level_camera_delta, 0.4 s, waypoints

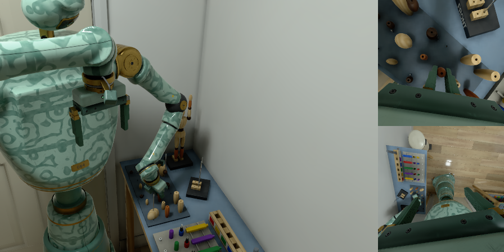R -176 435 671, 0 100 0, -74 1 -67, 110. L -56 1028 1104, 25 93 29, 76 0 -65, 19. Base. Camera 1080, 4 51 86, 100 -7 0

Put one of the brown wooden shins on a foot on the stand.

R500500500 L552394555499552499481 B500500500
